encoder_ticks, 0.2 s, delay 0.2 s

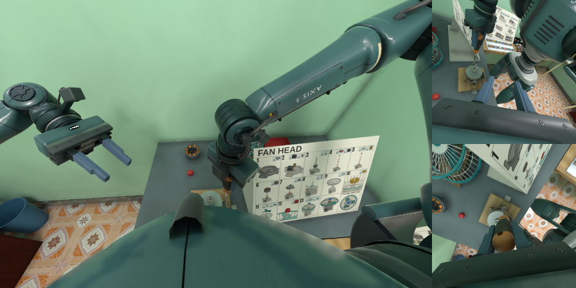R joints 118 25 -116 132 -79 64 -27, 290 -71 1009, 0 0 -100, -81 -58 0, 32. L joints 62 65 -59 109 143 -93 -65, 308 181 1107, -55 -68 -48, -83 50 24, 42. Torso joints 446. Base. Head -8 48. Camera 107 -11 1372, 66 -9 -74, -14 -99 0
3385,2327,725,3546,1144,2774,1743,32,2758,2784,1379,3294,3670,993,1309,42,446,0,0,2048,1956,2593

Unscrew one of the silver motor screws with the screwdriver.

3440,2301,679,3547,1175,2719,2356,0,2758,2785,1380,3294,3671,993,1309,42,445,0,0,2048,1956,2593
